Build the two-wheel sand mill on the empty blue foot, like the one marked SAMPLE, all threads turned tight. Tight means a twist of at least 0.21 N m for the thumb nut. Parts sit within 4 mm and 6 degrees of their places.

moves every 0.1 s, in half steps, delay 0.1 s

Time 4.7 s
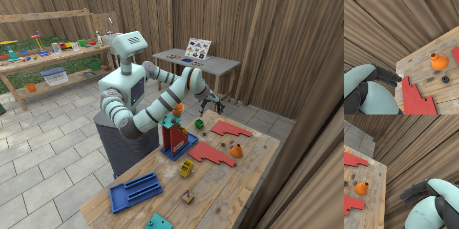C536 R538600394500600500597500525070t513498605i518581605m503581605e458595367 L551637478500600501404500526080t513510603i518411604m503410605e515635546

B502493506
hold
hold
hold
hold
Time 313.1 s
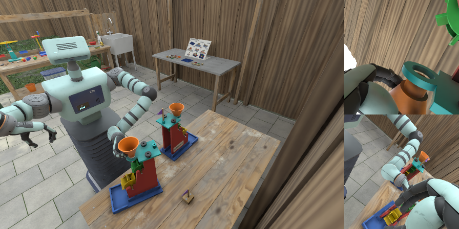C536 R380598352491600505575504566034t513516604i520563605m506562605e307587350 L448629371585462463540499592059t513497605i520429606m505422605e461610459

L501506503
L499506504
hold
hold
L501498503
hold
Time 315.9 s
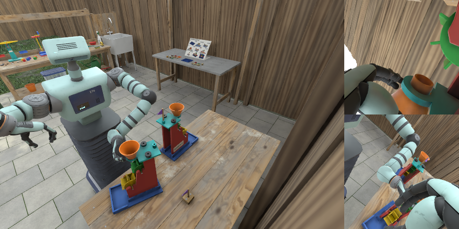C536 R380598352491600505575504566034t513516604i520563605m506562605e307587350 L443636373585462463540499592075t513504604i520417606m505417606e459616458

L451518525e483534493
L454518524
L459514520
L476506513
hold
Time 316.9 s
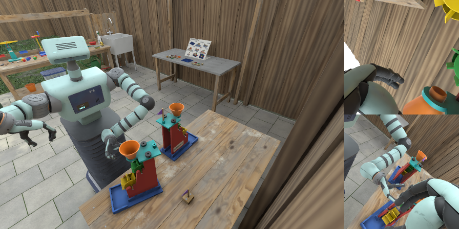C536 R383593352492600505579503561038t513514604i520565605m506565605e310585350 L434642384585462462540498592075t513504604i520417606m505417606e459626462

R594492494496542499500 L536522603e544510567
R606502491497546498500t500499500 L538524607e543512576
R607504489497548498500 L539524609e539510581
R603512488497548498500 L537524608e534506584
R598526492495548497500 L537524608e529502585
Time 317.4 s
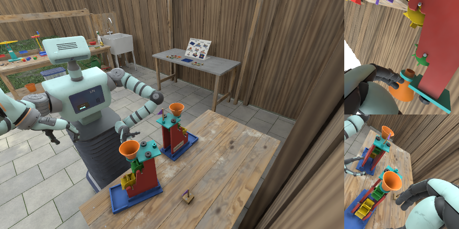C536 R411594348494600506597505523040t513513604i520566605m506566605e330585348 L444649413585463462540498591075t513504604i520417606m505417606e470627483

R587550494495548497500 L536522610e526496586
R571570493495546497500 L536524610e520494587
R548570494497532498500 L537524608e515490588
R528558498497516498500 L538522607e510486587
R512534501 L537524608e506484587
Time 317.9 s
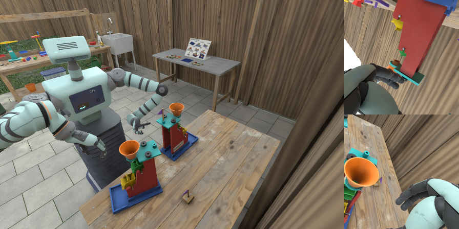C536 R428611346496600504599504489040t513513604i520566605m506566605e339593349 L456657445585463462540499591075t513504604i520417606m505417606e476624507

L535524607
R499498502500500500500 L535524607e491484598
L537524608e481484606
L537524608e476482595
L535524607e471480587
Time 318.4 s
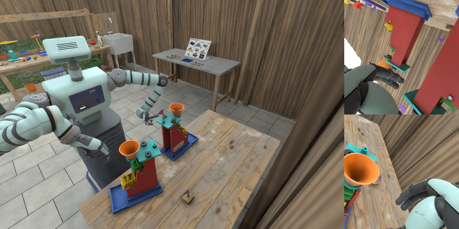C536 R429611346496600504599504489040t513513604i520566605m506566605e339594349 L465664472585463462540499592075t513504604i520417606m505417606e473619534

R497498501 L535522604
L534522602
L529518585
L520512562500498500500
L511506534
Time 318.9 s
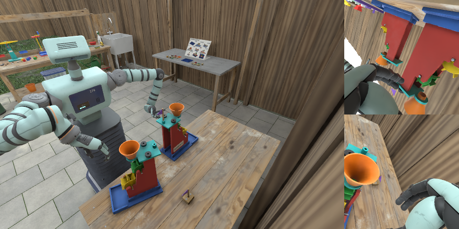C536 R429611346496600504599504489040t513513604i520566605m506566605e339594349 L474670496585463462540499591075t513504604i520417606m505417606e466615549

hold
hold
hold
hold
hold
R496496499 L496496499
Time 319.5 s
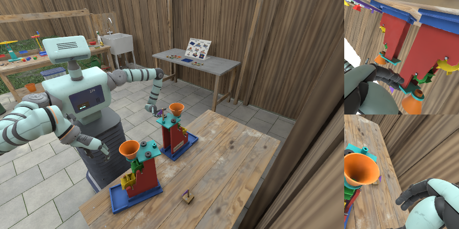C536 R429611346496600504599504489040t513513604i520566605m506566605e339594349 L474670497585463463540499592075t513504604i520417606m505417606e466615550

L495498497
L497498498
hold
hold
B503502500
B513510500
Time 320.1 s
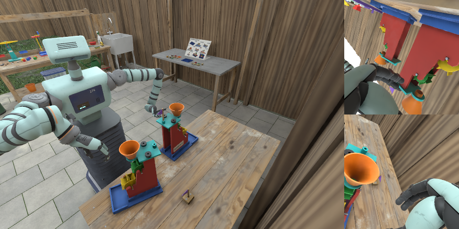C536 R429611346496600504599504489040t513513604i520566605m506566605e340594348 L474670497585463463540499592075t513504604i520417606m505417606e466615550

B525519500
B535526500
B539530500
B537529500
B529522500
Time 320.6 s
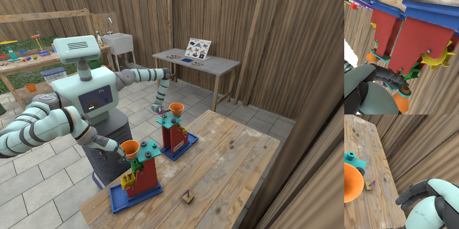C536 R450612344496600504599505489040t513513604i520566605m506566605e362594346 L495671495585463463540499592075t513504604i520417606m505417606e489616547

B517513500
hold
hold
R490496500
hold
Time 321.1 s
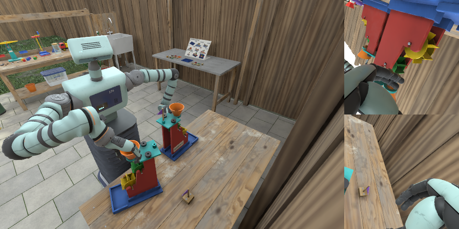C536 R455611344497600504599503489040t513513604i520566605m506566605e366594346 L501669494585462463540499592075t513504604i520417606m505417606e494615547

hold
hold
hold
hold
hold
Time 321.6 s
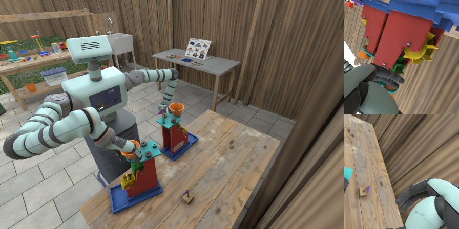C536 R457611343496600504599504489040t513513604i520566605m506566605e367594346 L503670494585463463540499592075t513504604i520417606m505417606e494615547

hold
R503484499494492501500
R506468499486482503500
R508470498476470503500
R508478498469458506500
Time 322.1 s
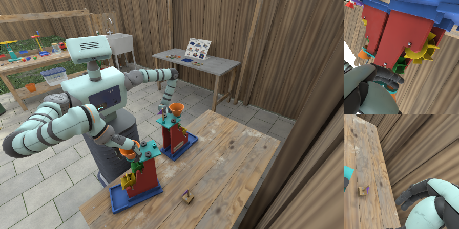C536 R458607343495600493600505502040t513513604i520566605m506566605e370590347 L502670494585463463540499592075t513504604i520417606m505417606e494615547

R509484497467454506500
R513490495467456506500
R513494495467456506500
R513496495467454506500
R513496495467454506500
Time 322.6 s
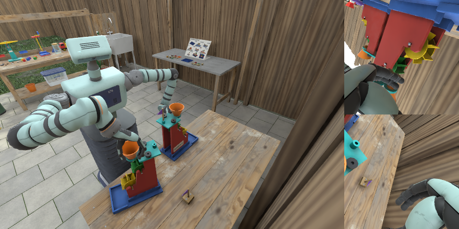C536 R462605341498593464591517537040t513513604i520566605m506566605e375585349 L502670494585463463540499592075t513504604i520417606m505417606e494615547

R512498494465454508500
R513500495467454509500
R513502495468454507500
R513502495468454507500
R513502495467454509500
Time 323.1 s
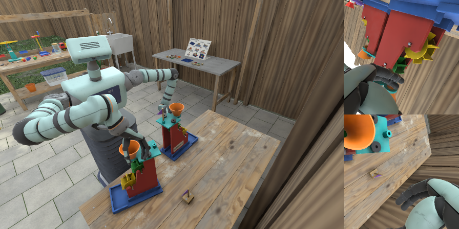C536 R467605338513578439566539564040t513513604i520566605m506566605e379582351 L502670494585463463540499592075t513504604i520417606m505417606e494615547

R514504497467454509500
R513506502469454510500
R511506505469454510500
R510506507469454510500
R509506508470454511500
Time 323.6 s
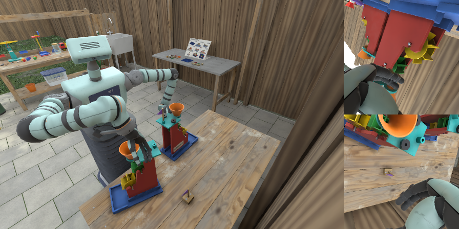C536 R472607338537560429530565570040t513513604i520566605m506566605e381581353 L502670494585463463540499592075t513504604i520417606m505417606e494615547

R508506510470454511500
R505508513470454511500
R504508515470454511500
R503506517470454511500
R501506516472454512500
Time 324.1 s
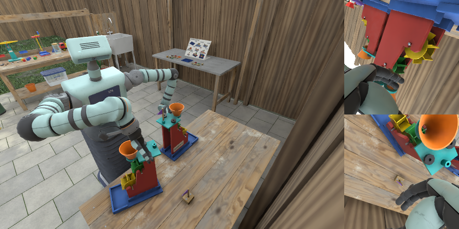C536 R476609341562545436493584553040t513513604i520566605m506566605e381580353 L502670494585463463540499592075t513504604i520417606m505417606e494615547

R500506514471454514500
R499506516471454514500
R499504516471454514500
R499504516473454515500
R499504516473454515500
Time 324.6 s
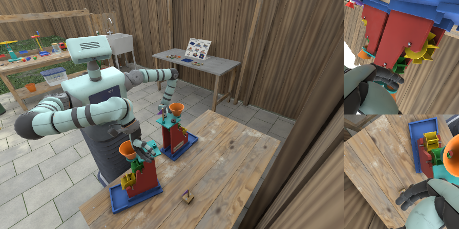C536 R477611346581540456465592518040t513513604i520566605m506566605e380578353 L502670494585463463540499592075t513504604i520417606m505417606e494615547

R499504516473454515500
R496502517471454517500
R496502517471454517500
R496502517473454515500
R494500515473454518500
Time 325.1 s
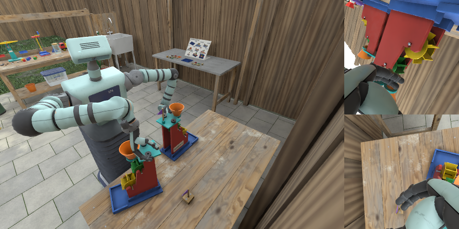C536 R478613352588545483452584475040t513513604i520566605m506566605e379574354 L502670494585463463540499592075t513504604i520417606m505417606e494615547

R491500516473454518500
R491500516473454518500
R491500516472454520500
R491498516474454521500
R489496516475456519500
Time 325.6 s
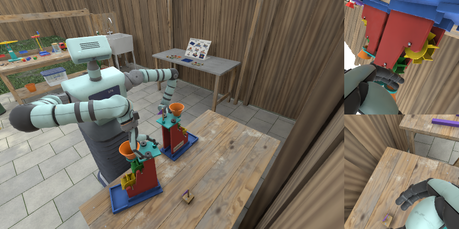C536 R476614357580560507459563434040t513513604i520566605m506566605e379570356 L502670494585463463540499592075t513504604i520417606m505417606e494615547

R489496516473456518500
R489498516474454521500
R489496516474454523500
R489498516474456523500
R489498516472456522500
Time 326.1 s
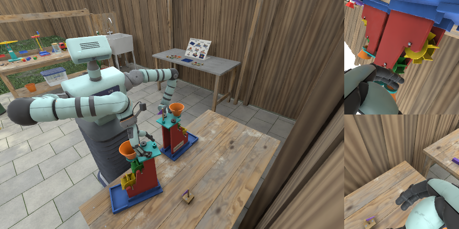C536 R473615362559578521483537409040t513513604i520566605m506566605e379565358 L502670494585463463540499592075t513504604i520417606m505417606e494615547

R489498516474456523500
R489500516475456522500
R489502516474456523500
R489504516475456526500
R491506516475456526500
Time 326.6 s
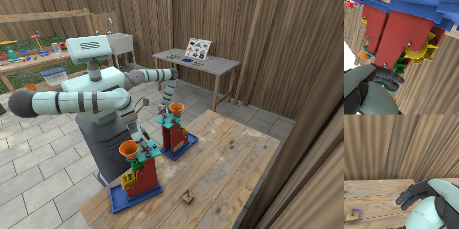C536 R470616367527595517523511403040t513513604i520566605m506566605e381560362 L502670494585463463540499592075t513504604i520417606m505417606e494615547

R491510516475456526500
R493510514475456526500
R492514512477460523500
R493528510484472516500
R494536505492486509500
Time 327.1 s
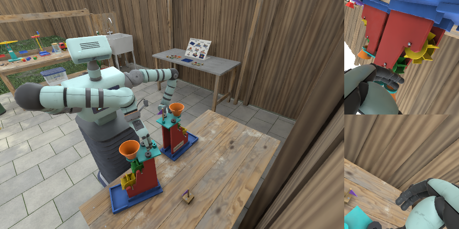C536 R468621370503600502554500416040t513513604i520566605m506566605e384558365 L502670494585463463540499592075t513504604i520417606m505417606e494615547

R496524502497494505500
hold
hold
hold
R496510499
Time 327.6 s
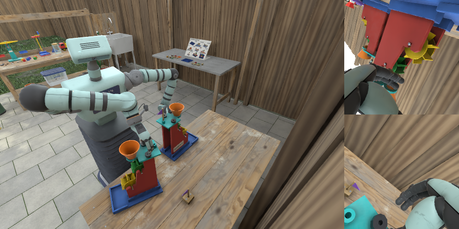C536 R468625371499600500558500418040t513513604i520566605m506566605e386559365 L502670494585463463540499592075t513504604i520417606m505417606e494615547

R497524498
R498534499499500497500
R498538499
R497532501
R496524502t500503500i500497500m500497500
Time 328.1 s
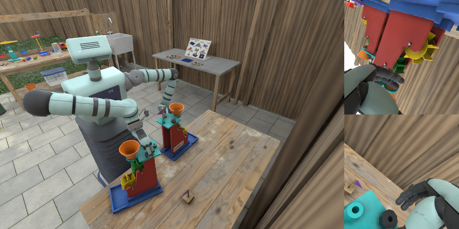C536 R468634370500600500558500418040t513513604i520566605m506566605e388564364 L502670494585463463540499592075t513504604i520417606m505417606e494615547

R496516502500498500500t500505500i500495500m500495500
R496508502t500505500m500495500
R496502502t500505500i500495500m500495500
Rt500504500i500495500m500495500
Rt500504500m500495500
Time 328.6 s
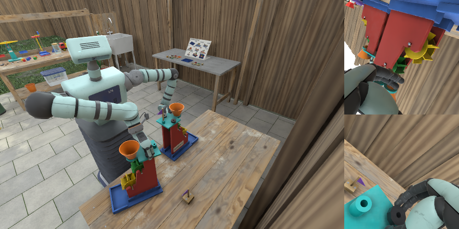C536 R468637371500600500558500419029t513518604i520559605m506560606e388565364 L502670494585463463540499592075t513504604i520417606m505417606e494615547

Rt500504500i500501500m500499500
Rt500504500
Rt500505500i500501500
Rt500504499i500497500m499496499
Rt501514496i499491498m499490497
Rt502524491i499486496m499485494
Rt503526490i498486496m500485494
Rt503527489i498486496m500485494
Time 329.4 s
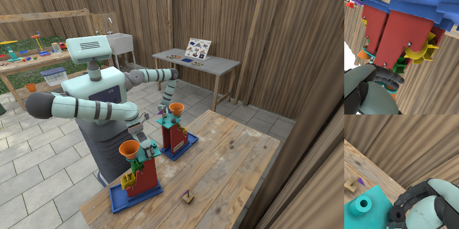C536 R467637371500600500558500419021t513523604i520558605m505557605e388565364 L502670494585463463540499592075t513504604i520417606m505417606e494615547

R497496501500498500500
hold
hold
R497496501501524498500
R497496501501546498500
R499496502500554500500
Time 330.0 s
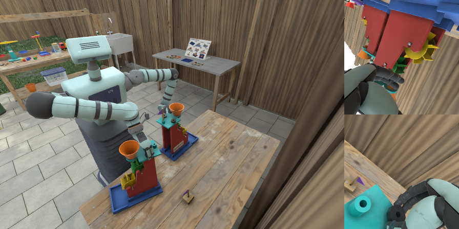C536 R468637371501600500544500410021t511524604i520557605m506557605e392565366 L502670494585463463540499592075t513504604i520417606m505417606e494615547

R499496502499552502500
R497496501500532500500
R496496499t510526490
R494496498500502500500
Rt513526490
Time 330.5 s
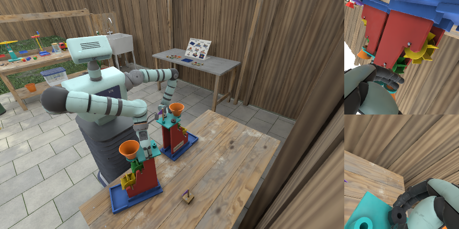C536 R468637371501600500522500402020t506524604i520556605m506557605e396564370 L502670494585463463540499592075t513504604i520417606m505417606e494615547

R497496501500502500500
R497496501500516500500
R496496499500528500500t513526489
R497496501500522500500
Rt514527489m498485494
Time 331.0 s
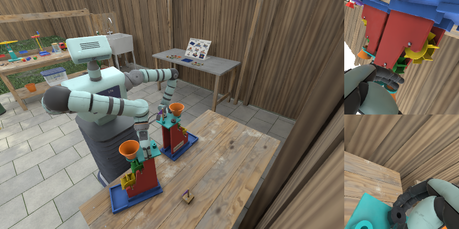C536 R468637371500600500508500400020t507524604i520556605m506557605e399565373 L502670494585463463540499592075t513504604i520417606m505417606e494615547

hold
Rt515527489
hold
hold
Rt515527488i497487496
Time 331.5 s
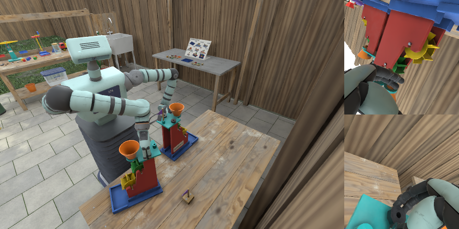C536 R468637371500600500508500400019t508524604i521556605m505556605e399565373 L502670494585463463540499592075t513504604i520417606m505417606e494615547

R500496500
hold
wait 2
Rt509516495i499492498m500492497
Rt501501500i500499500m500499500
R497496501500500500500t500499500i500501500m500501500
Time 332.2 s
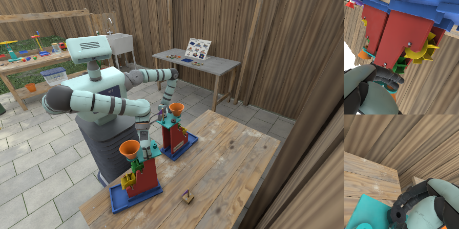C536 R468637371500600500508500400021t509523604i520557605m505556605e399565373 L502670494585463463540499592075t513504604i520417606m505417606e494615547

R497496501500498500500t500499500i500502500m500502500
Rt501499500i500503500m500502500
Rt501498500i500503500m500502500
Rt503491500i500507500m500508500
Rt504490500i500507500m500509500
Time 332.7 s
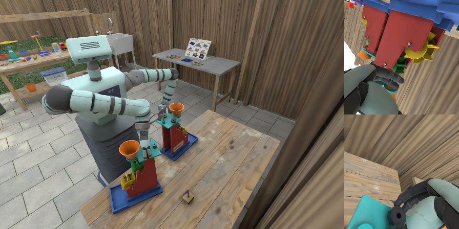C536 R468637371500600500509500400033t510517604i520563605m505563606e399565373 L502670494585463463540499592075t513504604i520417606m505417606e494615547

Rt503493500i500504500m501505500
hold
R496498499t501500500
hold
R496498499
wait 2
R497498501500470500500t500503501i500497500m500496500
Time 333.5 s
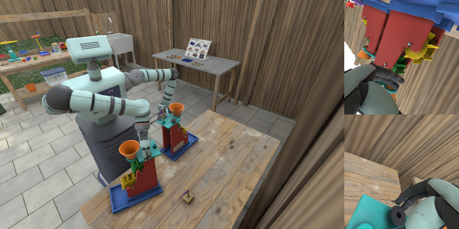C536 R468637371500600500509500400041t512513604i520565605m506566606e399565373 L502670494585463463540499592075t513504604i520417606m505417606e494615547

R497498501500440500500t500505501i500495500m500494500
R494496498501430498500t500505500i500495500
R494498498501434498500t500505500i500495500m500494500
R496498499500460500500t500505500i500495500m500494500
R496498502500486500500t500505500i500495500m500494500
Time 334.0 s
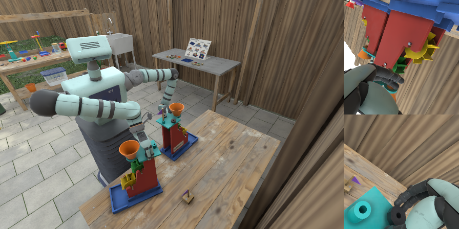C536 R468637371500600500557500418029t513518605i520559605m506559606e389565364 L502670494585463463540499592075t513504604i520417606m505417606e494615547

Rt499505500i499494500m500499500
R497498501500502500500t500506500i499500500m500500499
Rt500507498i499496499m500495498
R497498501501500498500t502516495i499491497m499488496
R497498501t503525490i498485495m499484494
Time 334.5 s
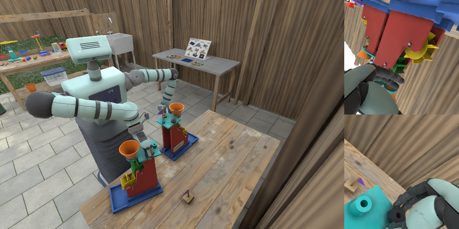C536 R468637371500600500559500419023t513522605i520558606m506558606e388565364 L502670494585463463540499592075t513504604i520417606m505417606e494615547

R497496501500502500500t503527489i498485495m499484493
Rt503527489m500484493
R497496501498498499500
hold
hold
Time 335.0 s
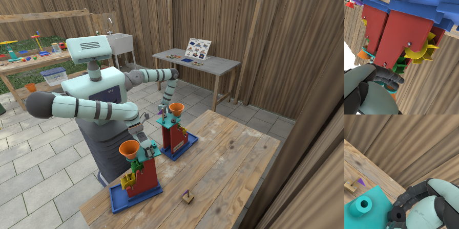C536 R468637371501600500559499419021t513523604i520556605m506556605e388565364 L502670494585463463540499592075t513504604i520417606m505417606e494615547

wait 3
R496496502
hold
hold
R499496502500524500500
R499496502500546500500
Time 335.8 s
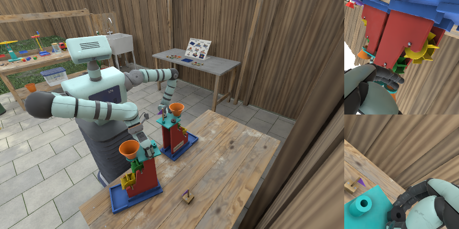C536 R468637371501600500557499418021t513523604i521556605m507557605e390564365 L502670494585463463540499592075t513504604i520417606m505417606e494615547

R499496502500554500500
R497496501500552500500
R496496499500534500500t509527490m497482493
hold
Rt514527489i498490496m497481492
